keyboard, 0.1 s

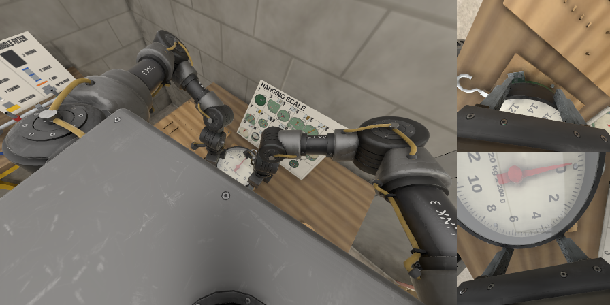R 126 666 200, 1 100 0, 61 -1 79, 80. L -56 668 296, 0 100 1, 31 -1 95, 81. Base. Head 34 63. Camera 725, 0 89 45, 100 0 0

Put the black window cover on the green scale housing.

R> f1 x1 L> f1 x1
